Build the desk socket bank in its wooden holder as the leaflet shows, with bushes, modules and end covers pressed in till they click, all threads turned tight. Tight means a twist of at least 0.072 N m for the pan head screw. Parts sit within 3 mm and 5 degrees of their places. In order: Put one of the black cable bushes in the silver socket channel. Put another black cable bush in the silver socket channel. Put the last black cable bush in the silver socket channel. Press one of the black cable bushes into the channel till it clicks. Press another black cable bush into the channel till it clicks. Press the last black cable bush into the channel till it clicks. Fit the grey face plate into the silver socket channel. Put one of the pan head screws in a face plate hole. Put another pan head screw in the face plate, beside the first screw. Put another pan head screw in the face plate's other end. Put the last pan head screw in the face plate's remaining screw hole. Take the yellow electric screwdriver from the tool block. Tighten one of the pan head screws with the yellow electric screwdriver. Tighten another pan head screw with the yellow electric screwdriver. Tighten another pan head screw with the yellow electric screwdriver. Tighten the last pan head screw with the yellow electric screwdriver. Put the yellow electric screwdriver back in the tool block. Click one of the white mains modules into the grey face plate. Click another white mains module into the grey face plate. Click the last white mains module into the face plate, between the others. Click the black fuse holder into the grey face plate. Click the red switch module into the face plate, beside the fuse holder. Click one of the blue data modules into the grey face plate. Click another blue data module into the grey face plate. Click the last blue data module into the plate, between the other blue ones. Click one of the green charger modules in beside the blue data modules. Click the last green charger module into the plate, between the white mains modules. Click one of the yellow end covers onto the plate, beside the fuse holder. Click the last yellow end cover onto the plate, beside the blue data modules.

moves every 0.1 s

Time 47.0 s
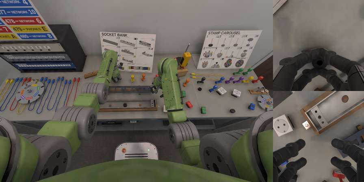C561 R540668342499600500414499552045t519470647i518530647m482530646r482470646e550623267 L462694385500600500572500430000t519505645i518499645m482498646r482505646e457613310

L500480499
L500462498500501499500
L502448495500506500500
L506445490500513500500
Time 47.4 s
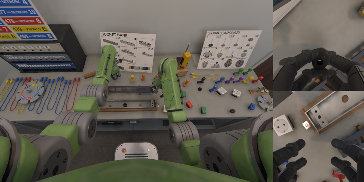C561 R540668342499600500414499552045t519470647i518530647m482530646r482470646e550623267 L462681384500600501569500428000t519505645i518499645m482498646r482505646e457614306

L514457480500524500500
L521473471499534500500
L526487465498539500500
L527492464499540500500e510517476
